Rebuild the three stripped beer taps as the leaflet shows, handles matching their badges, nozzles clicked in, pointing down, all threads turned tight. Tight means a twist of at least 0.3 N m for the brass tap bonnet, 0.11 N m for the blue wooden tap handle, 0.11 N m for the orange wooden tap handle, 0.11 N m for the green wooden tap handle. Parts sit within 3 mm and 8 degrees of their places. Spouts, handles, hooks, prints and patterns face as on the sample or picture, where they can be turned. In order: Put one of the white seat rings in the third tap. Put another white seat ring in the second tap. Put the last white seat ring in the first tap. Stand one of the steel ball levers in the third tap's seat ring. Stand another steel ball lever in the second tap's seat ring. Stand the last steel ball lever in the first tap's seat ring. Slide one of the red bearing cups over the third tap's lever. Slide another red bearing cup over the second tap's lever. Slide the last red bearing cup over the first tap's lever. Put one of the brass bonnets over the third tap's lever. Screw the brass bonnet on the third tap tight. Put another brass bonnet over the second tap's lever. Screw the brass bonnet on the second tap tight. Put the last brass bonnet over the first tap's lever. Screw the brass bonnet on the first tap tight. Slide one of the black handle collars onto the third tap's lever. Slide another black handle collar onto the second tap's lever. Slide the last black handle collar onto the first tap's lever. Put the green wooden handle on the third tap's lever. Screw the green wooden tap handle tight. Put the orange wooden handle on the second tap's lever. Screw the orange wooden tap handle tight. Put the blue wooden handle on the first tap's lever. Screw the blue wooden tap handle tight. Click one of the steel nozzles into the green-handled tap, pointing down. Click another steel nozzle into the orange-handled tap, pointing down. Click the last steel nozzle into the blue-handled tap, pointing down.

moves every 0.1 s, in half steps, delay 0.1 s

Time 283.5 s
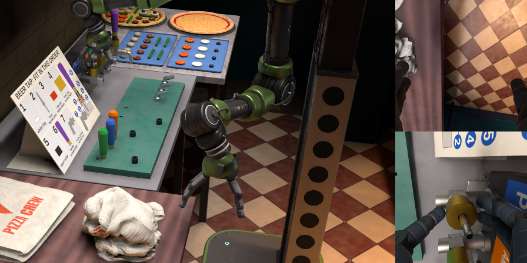C530 R418715733483598497403482482040t500471646i512527647m488528647e494632727 L521722544488598485599510487126t500575645i512426647m488426647e564674623

R501498504500370500500
R501498504500370500500
R501498504502370499500
R501498502502370499500
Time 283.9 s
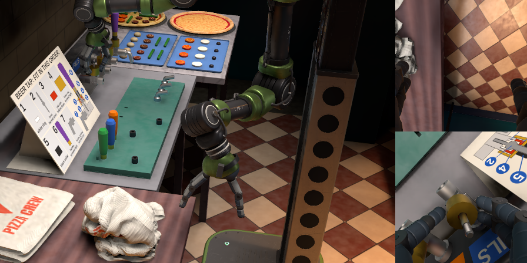C530 R418715734490598485444482419040t500471646i512527647m488528647e499639725 L521721544488598485599510487126t500575645i512426647m488426647e564674623

R501498502502370499500
R500498500500370500500
R500498500501370502500
R500498500501370502500
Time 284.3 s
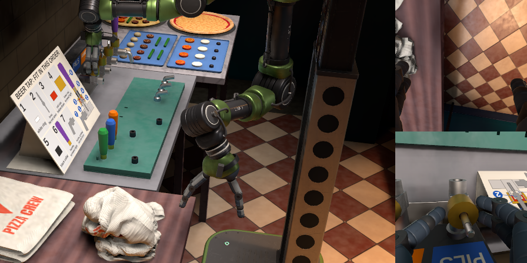C530 R418715734504598483517482403040t500471646i512527647m488528647e505646725 L521721544488598485599510487126t500575645i512426647m488426647e564674623

R500500500501372502500
R500500500500378500500
R500500500501414502500
R501498502501454502500
